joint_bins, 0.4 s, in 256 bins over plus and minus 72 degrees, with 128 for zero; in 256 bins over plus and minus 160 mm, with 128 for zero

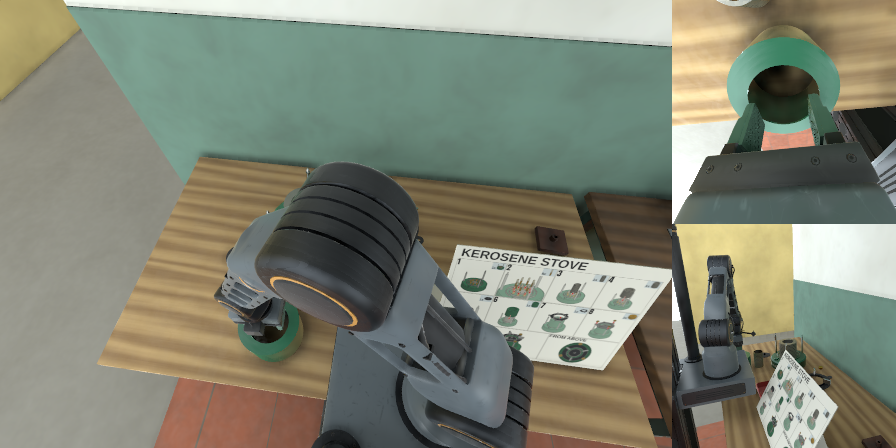R joints -75 32 123 0 25 69, 156 357 138, 0 -1 -100, 9 -100 1, 56. Torso joints 587. Base. Head 9 58. Camera 7 177 820, 52 8 -85, 16 -99 0

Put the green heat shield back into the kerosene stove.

128 135 127 128 123 128 195 128 128 128 128 128 128
